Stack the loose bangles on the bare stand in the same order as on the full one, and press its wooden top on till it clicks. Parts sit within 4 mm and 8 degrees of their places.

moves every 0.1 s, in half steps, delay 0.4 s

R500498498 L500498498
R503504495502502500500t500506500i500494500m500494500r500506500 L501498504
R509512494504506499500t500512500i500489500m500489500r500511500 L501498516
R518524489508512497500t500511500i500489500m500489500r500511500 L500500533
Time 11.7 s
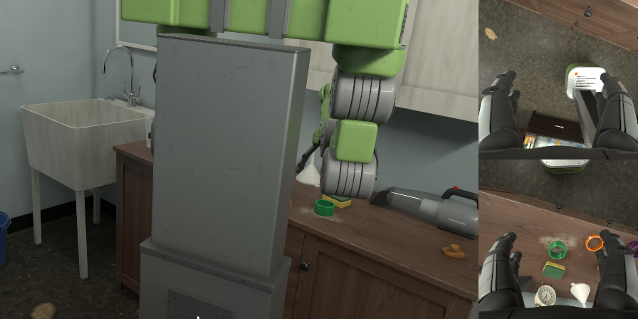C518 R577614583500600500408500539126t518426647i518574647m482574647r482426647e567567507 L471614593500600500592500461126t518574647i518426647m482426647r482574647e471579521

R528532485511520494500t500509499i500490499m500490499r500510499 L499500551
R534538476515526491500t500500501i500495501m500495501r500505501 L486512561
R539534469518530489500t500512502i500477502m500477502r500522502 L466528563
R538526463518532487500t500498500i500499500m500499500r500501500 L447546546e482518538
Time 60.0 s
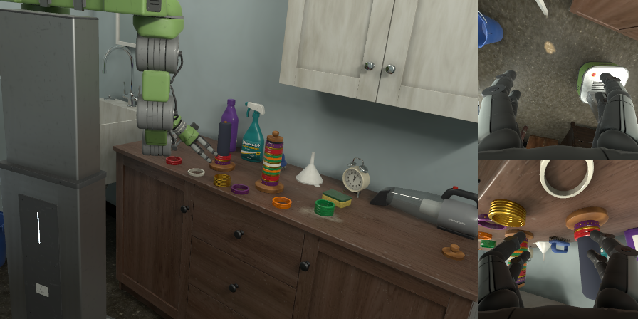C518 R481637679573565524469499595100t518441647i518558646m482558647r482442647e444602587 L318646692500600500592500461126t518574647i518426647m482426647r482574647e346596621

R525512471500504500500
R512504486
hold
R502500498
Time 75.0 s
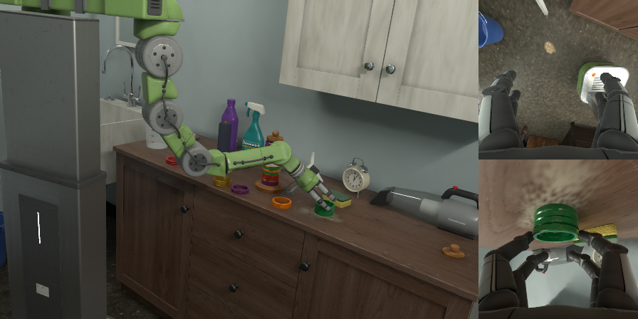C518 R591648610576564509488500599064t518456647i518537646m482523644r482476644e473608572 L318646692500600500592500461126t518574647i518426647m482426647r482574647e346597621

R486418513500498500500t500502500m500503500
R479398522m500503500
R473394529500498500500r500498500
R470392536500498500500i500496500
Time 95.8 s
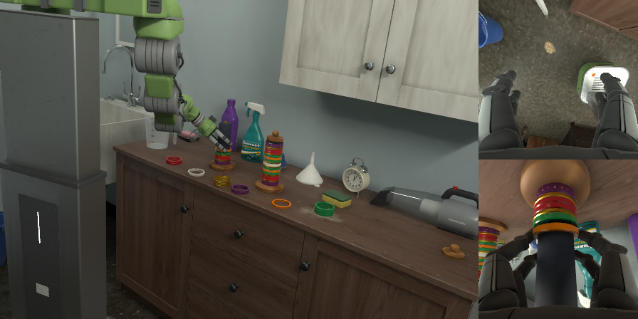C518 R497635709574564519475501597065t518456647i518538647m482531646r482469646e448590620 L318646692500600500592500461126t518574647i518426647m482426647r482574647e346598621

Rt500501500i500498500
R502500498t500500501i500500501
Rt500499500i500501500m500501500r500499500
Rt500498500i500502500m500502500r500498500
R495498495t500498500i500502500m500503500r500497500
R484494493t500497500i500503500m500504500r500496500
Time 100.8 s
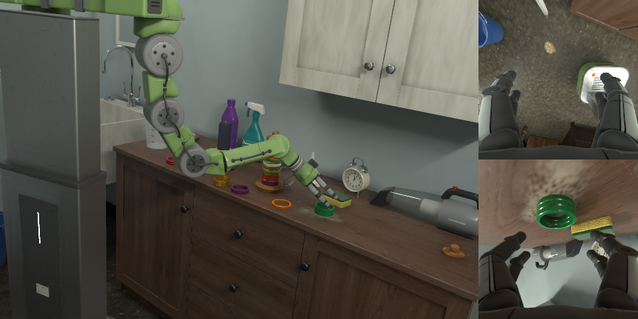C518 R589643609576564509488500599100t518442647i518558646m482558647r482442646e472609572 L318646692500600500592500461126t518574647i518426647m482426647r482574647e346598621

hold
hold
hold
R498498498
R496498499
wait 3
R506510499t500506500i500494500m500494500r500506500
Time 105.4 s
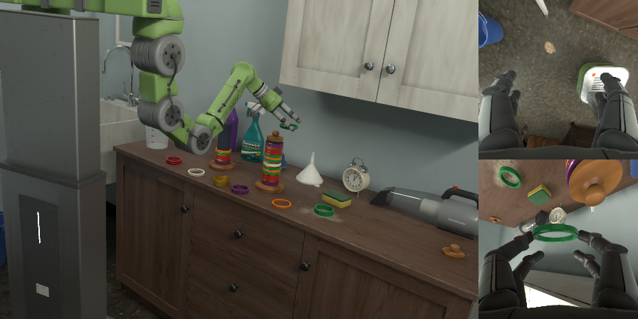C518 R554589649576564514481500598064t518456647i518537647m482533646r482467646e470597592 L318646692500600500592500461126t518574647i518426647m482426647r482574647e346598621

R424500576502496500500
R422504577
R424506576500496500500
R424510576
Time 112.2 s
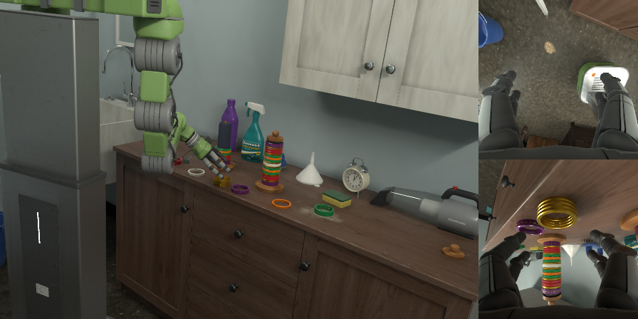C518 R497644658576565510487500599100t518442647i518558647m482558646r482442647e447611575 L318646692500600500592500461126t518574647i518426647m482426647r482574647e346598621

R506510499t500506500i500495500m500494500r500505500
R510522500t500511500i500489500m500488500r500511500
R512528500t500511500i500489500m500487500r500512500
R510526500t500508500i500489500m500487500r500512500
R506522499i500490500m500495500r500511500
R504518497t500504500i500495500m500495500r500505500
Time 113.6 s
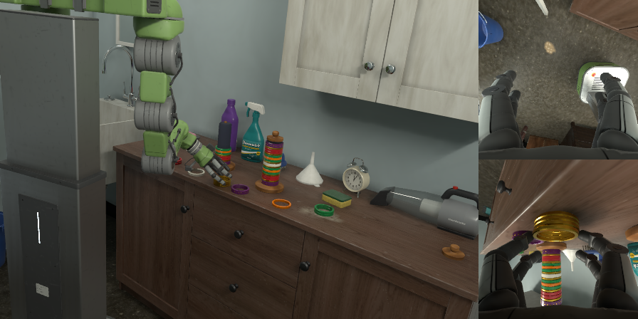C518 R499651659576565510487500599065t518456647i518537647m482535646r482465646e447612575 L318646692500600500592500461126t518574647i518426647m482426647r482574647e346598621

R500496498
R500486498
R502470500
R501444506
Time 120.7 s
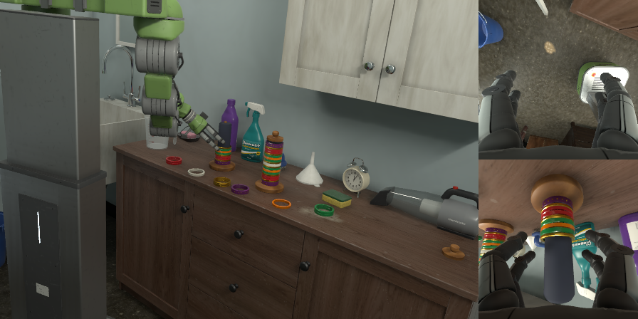C518 R485631705574564520475500597096t518441647i518553647m482552647r482448647e444593616 L318646692500600500592500461126t518574647i518426647m482426647r482574647e346598621

R474548432t500501500
R485536448
R490522467
R497510484
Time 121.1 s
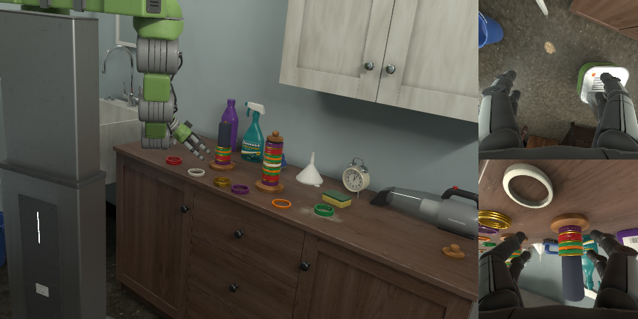C518 R472640691574564520475500597101t518441647i518558647m482557647r482442647e439601604 L318646692500600500592500461126t518574647i518426647m482426647r482574647e346598621

hold
hold
hold
hold
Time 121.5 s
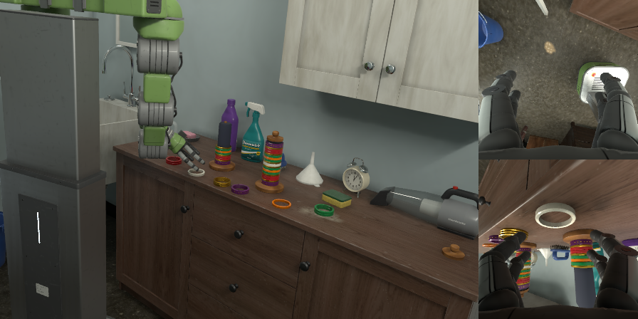C518 R468647682574564520475500597100t518442647i518558646m482558647r482442647e439606594 L318646692500600500592500461126t518574647i518426647m482426647r482574647e346598621

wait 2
R506510499t500506500i500494500m500495500r500505500
R510524500t500511500i500488500m500489500r500510500
R512532500t500511500i500487500m500488500r500511500
R510530500t500508500i500487500m500488500r500511500
R508524501t500505500i500495500m500490500r500511500
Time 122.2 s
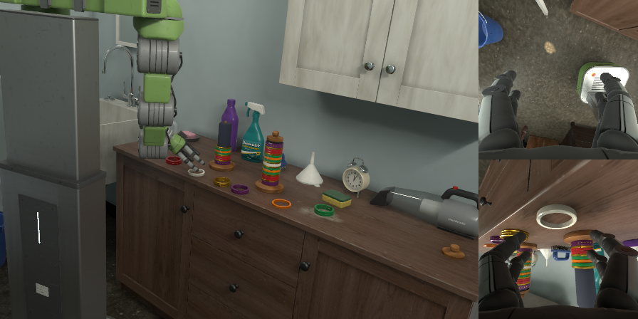C518 R469647682574564519475500597100t518442647i518558646m482558647r482442647e439606594 L318646692500600500592500461126t518574647i518426647m482426647r482574647e346598621

R504518499t500504500i500495500m500495500r500505500
R501512496t500505500i500496500m500496500r500505500
Rt500497500m500496500r500503500
Rt500503500i500488500m500489499r500511499
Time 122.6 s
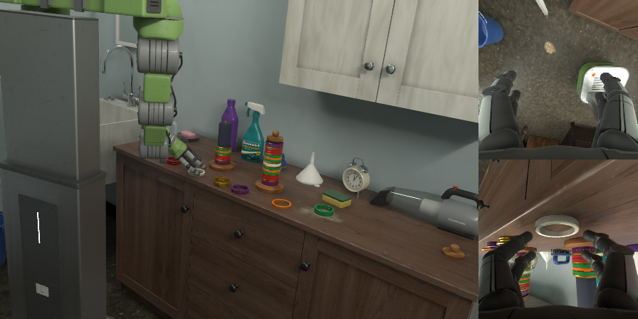C518 R471653682574564519475500597076t518453647i518545646m482546647r482453647e439606594 L318646692500600500592500461126t518574647i518426647m482426647r482574647e346598621

Rt500508500i500483499m500485498r500515498
Rt500510499i500482498m500487498r500514498
Rt501508499i500486498r500508499
Rt501504499i500490499m500500501r500499500
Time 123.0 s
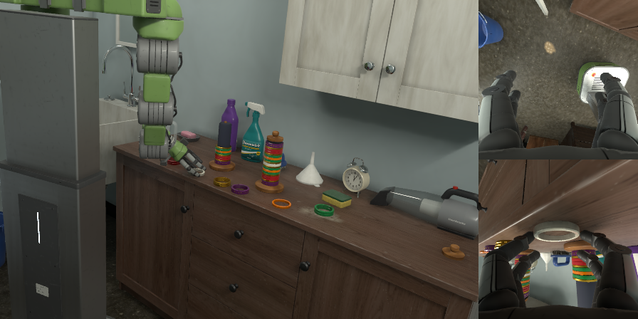C518 R471654682574564520475499597070t518456647i518542646m482540647r482460647e439606595 L318646692500600500592500461126t518574647i518426647m482426647r482574647e346598621

Rt501503500i500491500m500504501r500496501
R501504494t500502500i500493500m500505501r500494501
R501494494m500504501
R501480494t500502500r500497500
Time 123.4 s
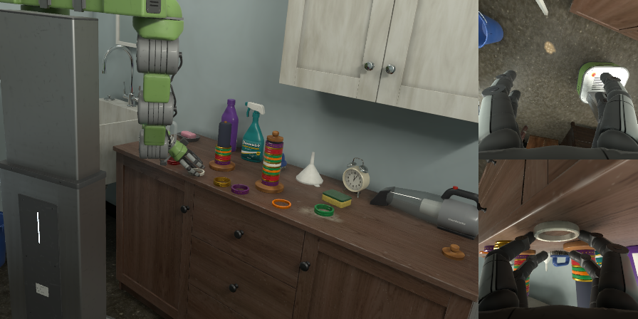C518 R471654683574564520475499597064t518458647i518538646m482525645r482475645e439607595 L318646692500600500592500461126t518574647i518426647m482426647r482574647e346598621

R504452497t500502500i500494499m500502500
R504426501t500502500i500495499r500498500
R507404505
R512396508i500496500m500501500
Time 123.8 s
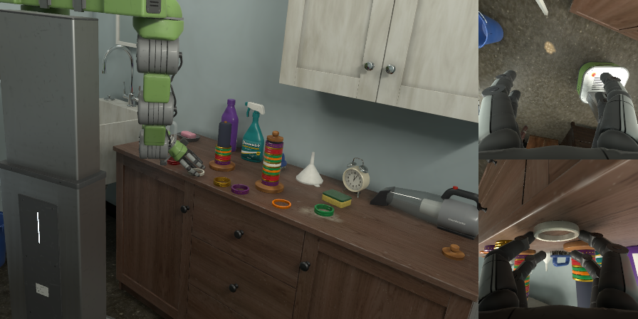C518 R471654682574564520475499597065t518457646i518538647m482529646r482470646e439607594 L318646692500600500592500461126t518574647i518426647m482426647r482574647e346598621

R519390513500500500500
R523390516
R526392520
R528396523
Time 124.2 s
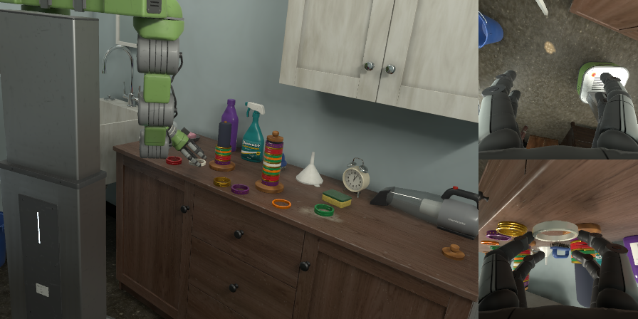C518 R472638683574564520475500597065t518456647i518537646m482531646r482468646e440605596 L318646692500600500592500461126t518574647i518426647m482426647r482574647e346598621

R536400530
R541408539
R552422552m500501500
R559442561
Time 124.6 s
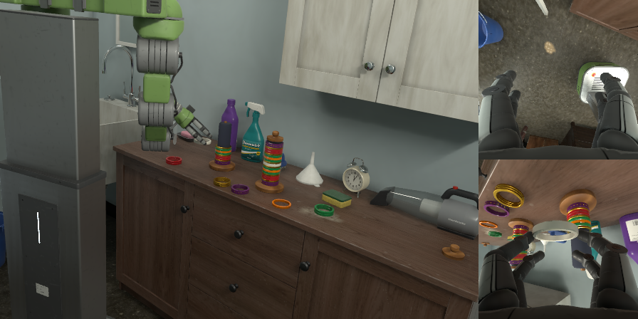C518 R476618686574565520474500597065t518456647i518537647m482531646r482468646e440601601 L318646692500600500592500461126t518574647i518426647m482426647r482574647e346598621

R562474562
R557500559
R542516541
R524516522
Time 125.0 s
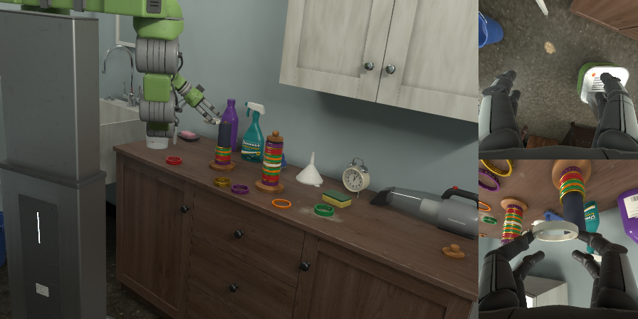C518 R484599695574565519475500597065t518456647i518537647m482532646r482468646e443591613 L318646692500600500592500461126t518574647i518426647m482426647r482574647e346598621

R510512508
hold
hold
hold
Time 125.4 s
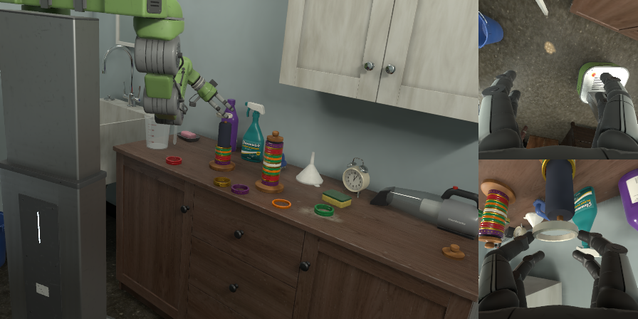C518 R496598708574564519475501597065t518456647i518537647m482532646r482468646e448583623 L318646692500600500592500461126t518574647i518426647m482426647r482574647e346598621

hold
hold
hold
hold
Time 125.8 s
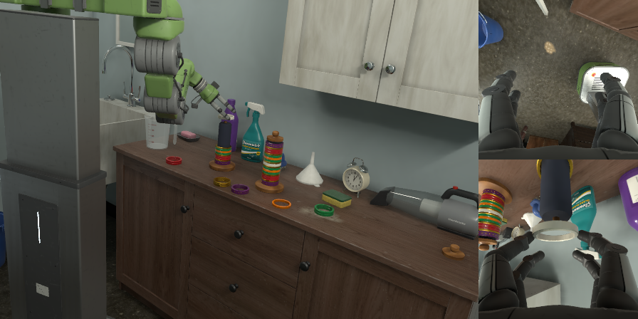C518 R497599708574564519475500597065t518456647i518537647m482532646r482468646e448583623 L318646692500600500592500461126t518574647i518426647m482426647r482574647e346598621

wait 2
R502508498
R502518498
R502530498
R501536496
R501544496
R501552496
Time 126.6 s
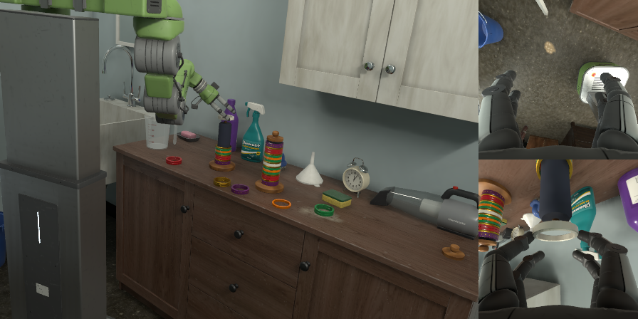C518 R497600709574564519475500597065t518456647i518537647m482532646r482468646e448584623 L318646692500600500592500461126t518574647i518426647m482426647r482574647e346598621

R502566498
R500578498
R499574496
R499564496
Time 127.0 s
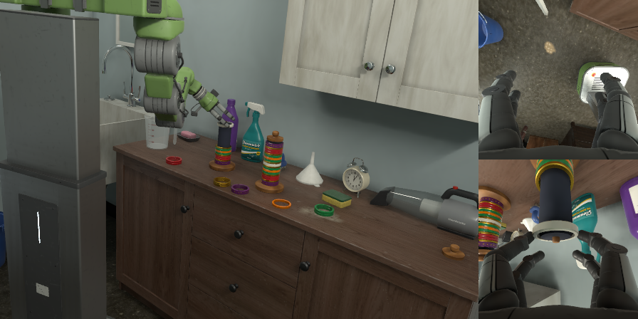C518 R497609709574564519475500597065t518456647i518537647m482532646r482468646e448586621 L318646692500600500592500461126t518574647i518426647m482426647r482574647e346598621

R502542498
R501528496
R502512498
hold
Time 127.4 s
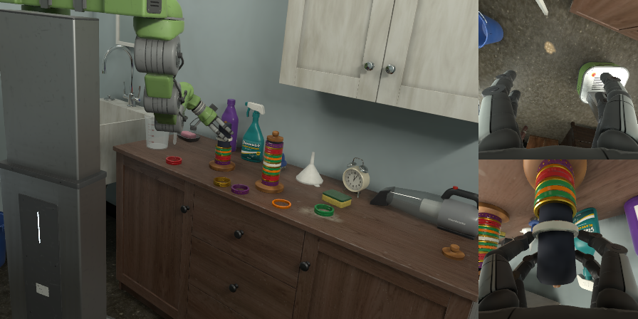C518 R497624709574564519475500597065t518456647i518537647m482532646r482468646e448589619 L318646692500600500592500461126t518574647i518426647m482426647r482574647e346598621

hold
hold
Rt500501500i500498500
R501500496t500501500i500499500
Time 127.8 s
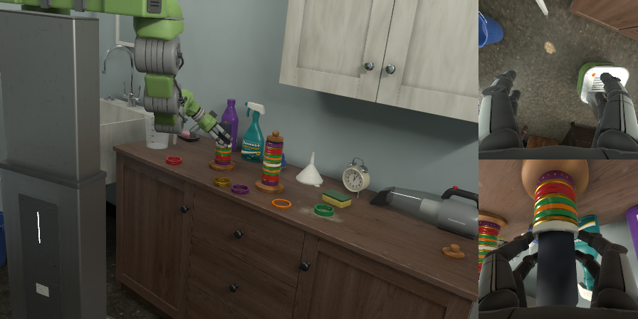C518 R497629709574564519475500597065t518456647i518537647m482532646r482468646e448590619 L318646692500600500592500461126t518574647i518426647m482426647r482574647e346598621

Rt500499500i500501500m500501500r500499500
R499500496t500498500i500502500m500502500r500498500
R491496495t500497500i500503500m500503500r500497500
R478492492t500497500i500503500m500504500r500496500
R454492484500502500500t500492500i500510500m500513500r500487500
R434494473t500488500i500515500m500520501r500480501
R420496461500504500500t500487500i500516500m500521501r500480501
R418502449500506500500t500493500m500514500
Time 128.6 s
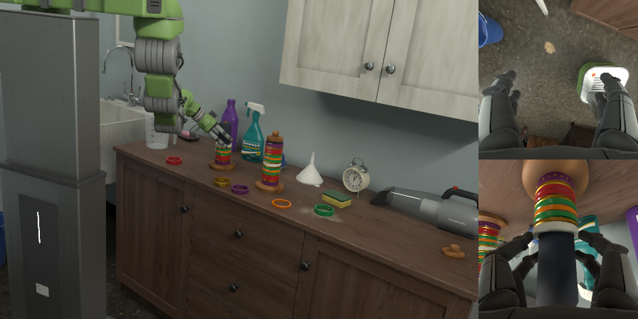C518 R496629708574564520475500597069t518454647i518539647m482534646r482466646e448591619 L318646692500600500592500461126t518574647i518426647m482426647r482574647e346598621

R434512436500506500500t500499499
R459522426500506500500t500502499
R491530416500508500500t500502500
R519534409500508500500
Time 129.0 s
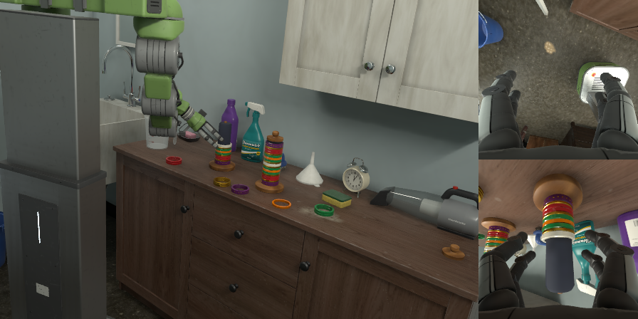C518 R484628704574564519476500597095t518442647i518553647m482552647r482448647e442594615 L318646692500600500592500461126t518574647i518426647m482426647r482574647e346598621

R541536410498508500500
R554532413
R563530420500506500500
R566530423500508498500
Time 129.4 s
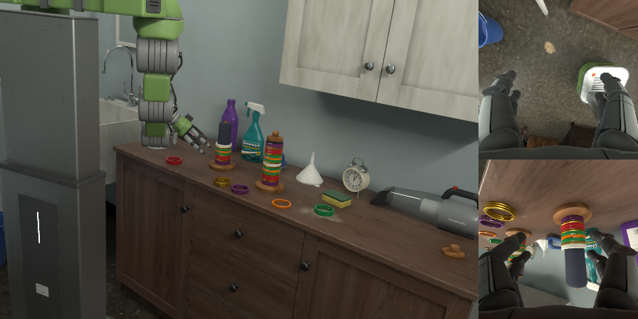C518 R474632689575564516480499598100t518442646i518558647m482558647r482443647e439601603 L318646692500600500592500461126t518574647i518426647m482426647r482574647e346598621

R563526432
R555524442500504500500
R539518459500504500500
R526512473
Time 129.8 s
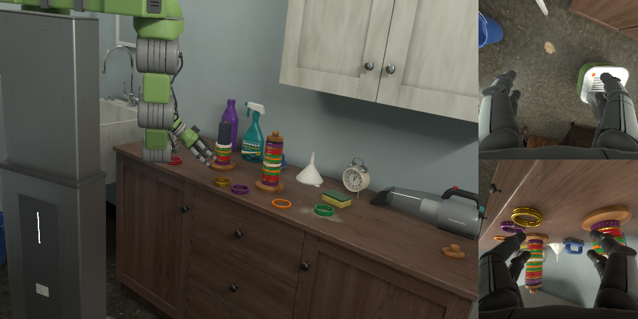C518 R485640670575565512484499599100t518442647i518558647m482558647r482443647e445609584 L318646692500600500592500461126t518574647i518426647m482426647r482574647e346598621

R512504488
R503500495
hold
hold
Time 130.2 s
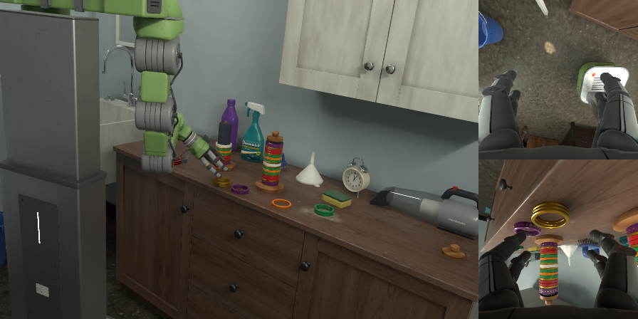C518 R495644660575565510487500599100t518442647i518558647m482558647r482443647e446611576 L318646692500600500592500461126t518574647i518426647m482426647r482574647e346598621

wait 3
R508510499t500506500i500496500m500495500r500504500
R512522498t500512500i500490500m500489500r500510500
R514528498t500511500i500489500m500488500r500510500
R512528498t500508500i500489500m500488500r500511500
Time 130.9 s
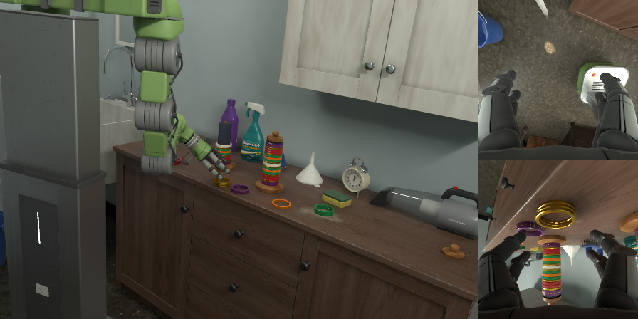C518 R496645658576564510488500599100t518442647i518558647m482558647r482443647e447612575 L318646692500600500592500461126t518574647i518426647m482426647r482574647e346598621

R508524499t500504500i500489500m500490500r500511500
R502518498t500504500i500496500m500495500r500504500
Rt500505500i500496500m500496500r500504500
Rt500497500i500497499m500497500r500503499
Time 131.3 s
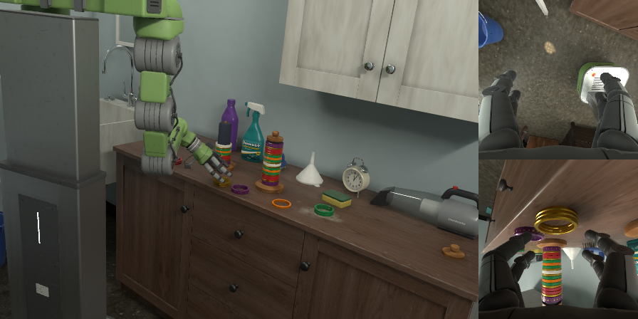C518 R499650658576564509488500599079t518453647i518548647m482548647r482452647e447612575 L318646692500600500592500461126t518574647i518426647m482426647r482574647e346598621

Rt500502500i500489499m500490499r500511499
R502500498t501500500i500499500m500499500r500500499
Rt500506500i500496500m500496500r500503500
Rt500510499i500492499m500493499r500506499
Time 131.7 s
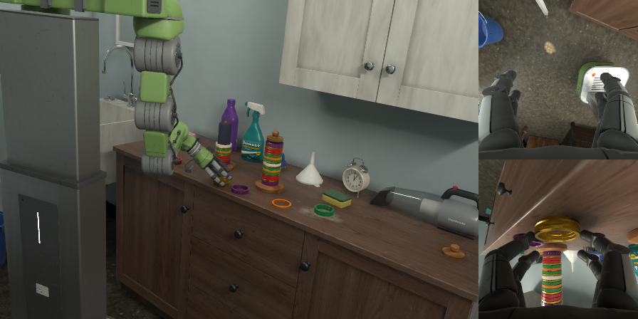C518 R499653658576564509488500599067t518458647i518541647m482541647r482459647e447612575 L318646692500600500592500461126t518574647i518426647m482426647r482574647e346598621

Rt500511499i500487498m500489498r500511499
Rt500508499i500489498m500493498r500508499
R500496498i500491499m500498500r500502500
R500486498t500506500i500493500m500503501r500497501
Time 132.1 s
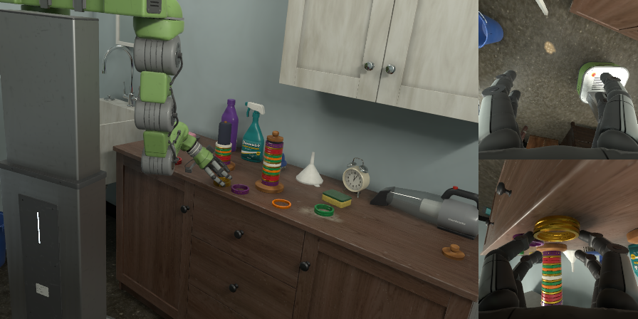C518 R499653658576564510488500599065t518458647i518538647m482536647r482463646e447612575 L318646692500600500592500461126t518574647i518426647m482426647r482574647e346598621

R502468500t500505500i500494500m500505502r500496501
R501442506t500504500i500495500m500505501r500495501
R501416516i500495499
R499400527t500503500i500496499m500503500r500497500
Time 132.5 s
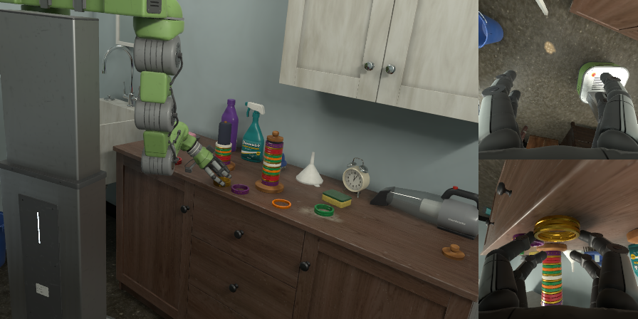C518 R499652658576564510488500599063t518459647i518538647m482528645r482472645e447612575 L318646692500600500592500461126t518574647i518426647m482426647r482574647e346598621

R498394535r500498500
R497392541m500502500r500498500
R498392547i500496500
R499396553
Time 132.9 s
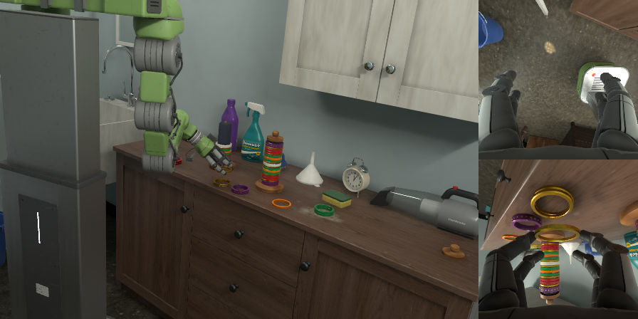C518 R499639661576564510487500599064t518459647i518539647m482533646r482467647e447611577 L318646692500600500592500461126t518574647i518426647m482426647r482574647e346598621

R498400559i501497500m500501500r500499500
R496408568
R493418578t500502500
R494436590
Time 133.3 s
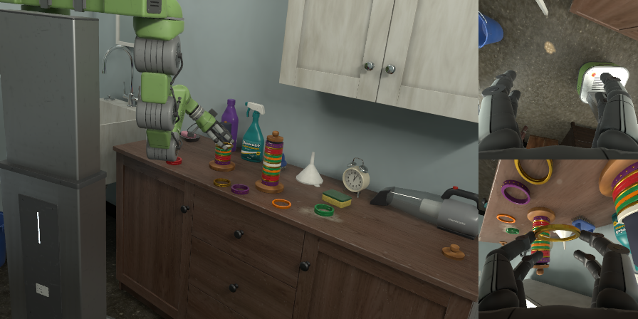C518 R498617670576564510487500599065t518459647i518540647m482534646r482465646e448606590 L318646692500600500592500461126t518574647i518426647m482426647r482574647e346598621

R495458598
R497490596r500499500
R499516586
R500528559
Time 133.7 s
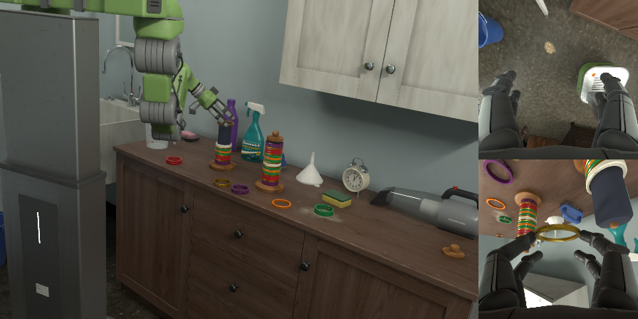C518 R497599686576564509488500599065t518459647i518540647m482535646r482465646e448594608 L318646692500600500592500461126t518574647i518426647m482426647r482574647e346598621

R502524532
R500516512
hold
hold
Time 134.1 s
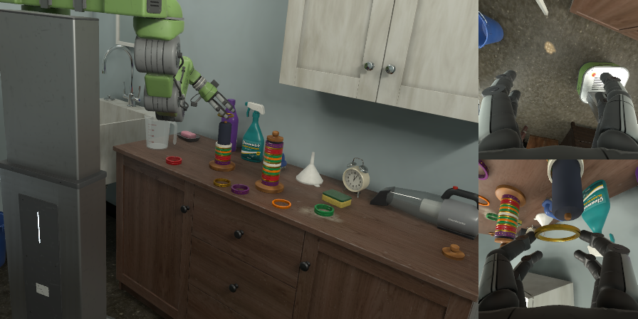C518 R497598705576564508489501599065t518459647i518540647m482535646r482464646e448581625 L318646692500600500592500461126t518574647i518426647m482426647r482574647e346598621

R501500496
hold
hold
hold
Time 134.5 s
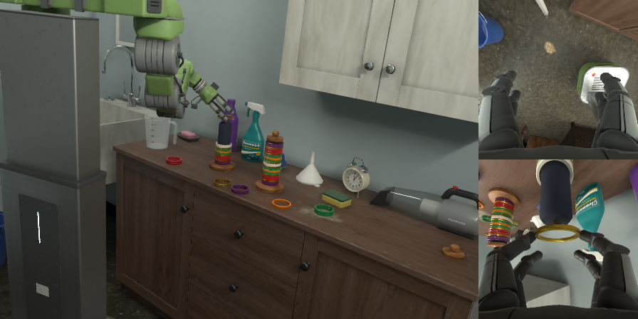C518 R497600708576564509488500599065t518459647i518540647m482535646r482464646e448579627 L318646692500600500592500461126t518574647i518426647m482426647r482574647e346598621

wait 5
R503510495
R503522493
R503536493
R501544496
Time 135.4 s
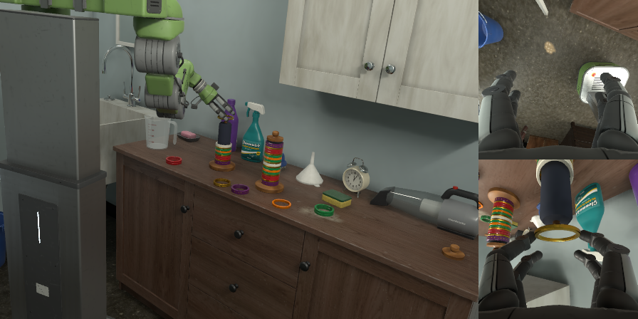C518 R497600708576564509488500599065t518459647i518540647m482535646r482464646e448579627 L318646692500600500592500461126t518574647i518426647m482426647r482574647e346598621

R502558498
R502570498
R502576498
R499574496
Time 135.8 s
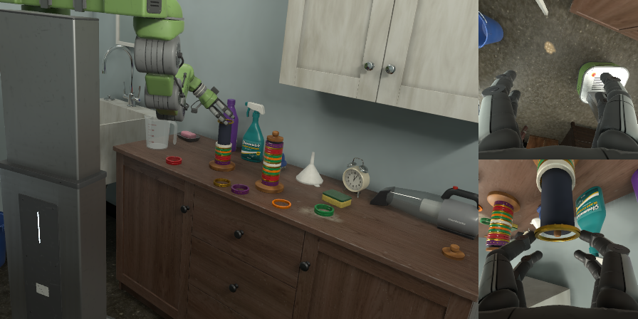C518 R497606708576564509488500599065t518459647i518540647m482535646r482464646e448581626 L318646692500600500592500461126t518574647i518426647m482426647r482574647e346598621

R499556496
R499536496
R501516496
hold
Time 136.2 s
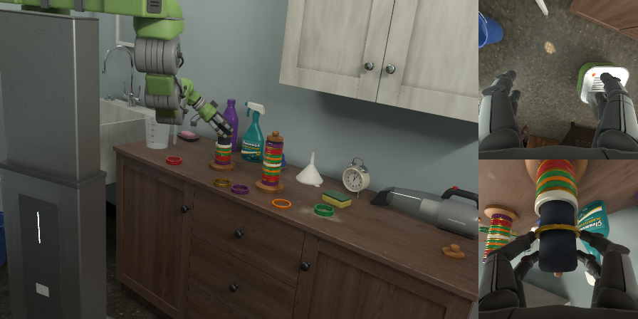C518 R497623708576564509488500599065t518459647i518540647m482535646r482464646e448585625 L318646692500600500592500461126t518574647i518426647m482426647r482574647e346598621

R502498498
hold
Ri500497500
R501500496t500501500i500499500
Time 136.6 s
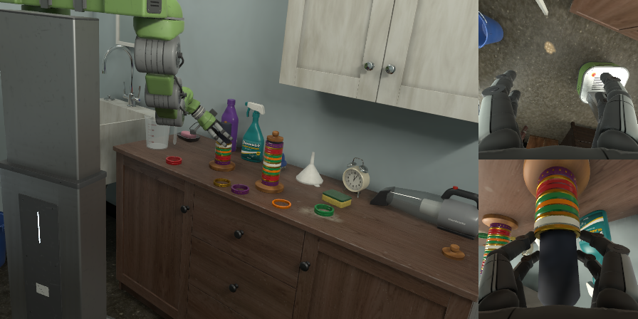C518 R497628708576564509488500599065t518459647i518540647m482535646r482464646e448585624 L318646692500600500592500461126t518574647i518426647m482426647r482574647e346598621

Rt500499500i500501500
R502500498t500498500i500501500m500502500r500498500
R500498498t500498500i500502500m500503500r500497500
R489496496t500497500i500503500m500504500r500496500
R474494492t500494500i500506500m500508500r500492500
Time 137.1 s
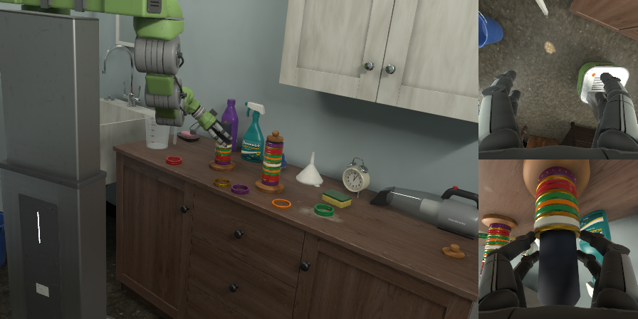C518 R497628708576564510488500599065t518459647i518540647m482535646r482464646e448585624 L318646692500600500592500461126t518574647i518426647m482426647r482574647e346598621

R447490489t500490500i500511500m500515500r500486500
R427484487t500486500i500515500m500518500r500483500
R414472485t500490500m500515500r500486500
R420456484r500492500
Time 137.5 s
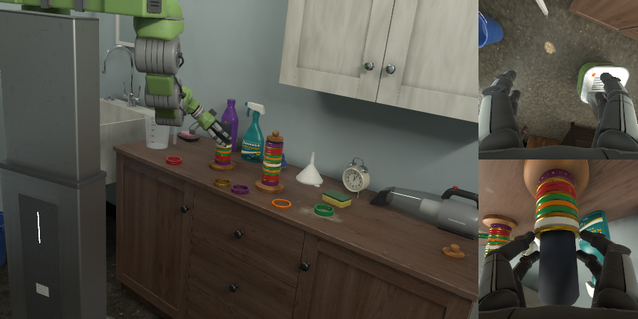C518 R496628708576564510487500599071t518456647i518543647m482538646r482461646e447585624 L318646692500600500592500461126t518574647i518426647m482426647r482574647e346598621

R451432486
R492416487m500501500
R532408488
R560410485
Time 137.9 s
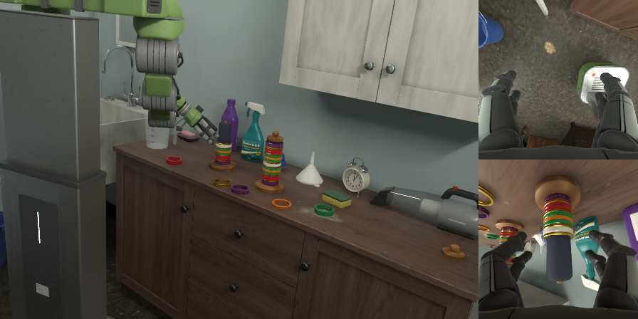C518 R479622705576564510487500599100t518442647i518557647m482557647r482443647e439587622 L318646692500600500592500461126t518574647i518426647m482426647r482574647e346598621

R579418476
R589430462
R593446449
R593456441
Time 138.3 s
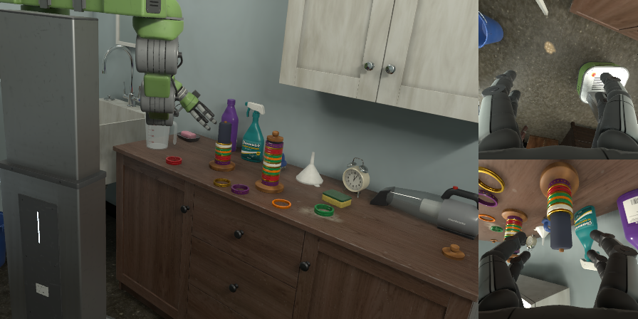C518 R480607703576565510487500599100t518442647i518558647m482558647r482442647e439585622 L318646692500600500592500461126t518574647i518426647m482426647r482574647e346598621

R594466435
R594472433
R591480431
R593484427
